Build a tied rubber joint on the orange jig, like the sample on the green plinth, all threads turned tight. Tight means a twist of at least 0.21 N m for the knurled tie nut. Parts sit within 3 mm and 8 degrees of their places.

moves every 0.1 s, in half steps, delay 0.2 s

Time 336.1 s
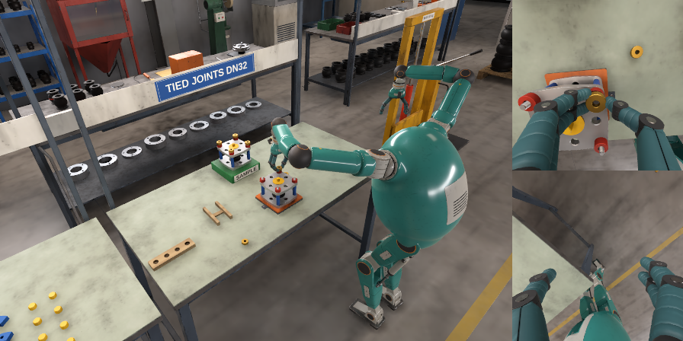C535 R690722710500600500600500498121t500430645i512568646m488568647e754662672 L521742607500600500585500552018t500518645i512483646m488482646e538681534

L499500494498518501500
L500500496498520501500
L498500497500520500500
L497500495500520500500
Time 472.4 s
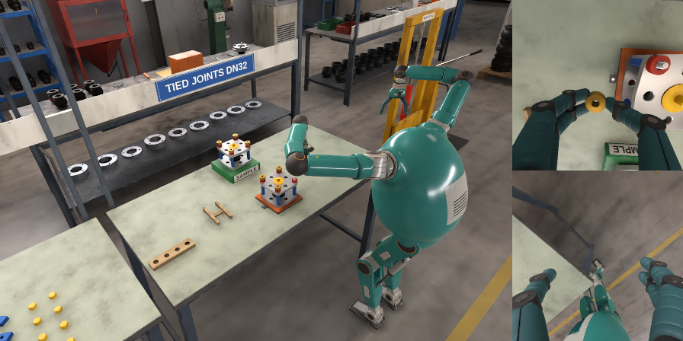C535 R690721710500600500600500498121t500430645i512568646m488568647e755664673 L544740607500600500428500431019t500517643i512481645m488482646e536691536

L459494427500450500500
L473498451498466501500
L485500474497482499500
L493500488500492500500
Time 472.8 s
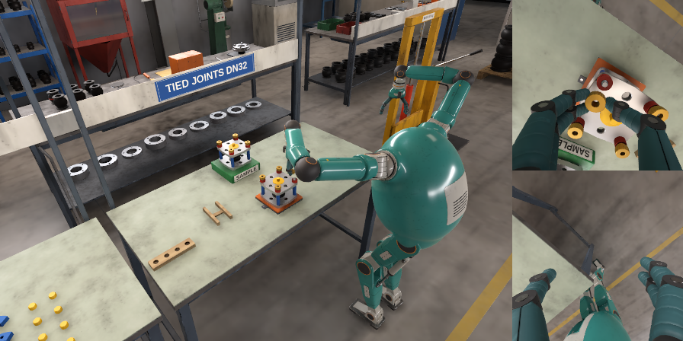C535 R690721710500600500600500498121t500430645i512568646m488568647e755664673 L534737589500600500463500407019t500517643i512481645m488482646e543683516

L497500495500496500500
hold
hold
hold
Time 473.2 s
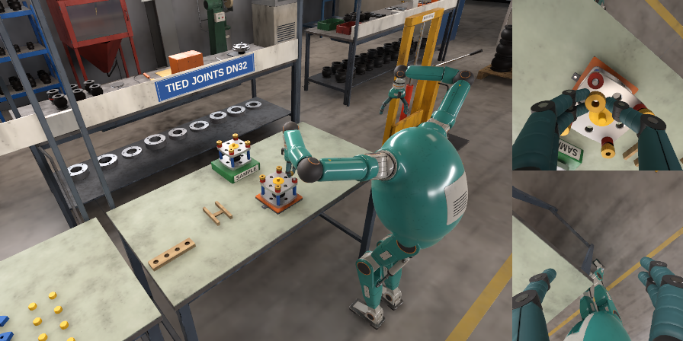C535 R690721710500600500600500498121t500430645i512568646m488568647e755664673 L533737586500600500470500405019t500517643i512481645m488482646e545682513

hold
L514504497
L527508494
L526510493
L518512495
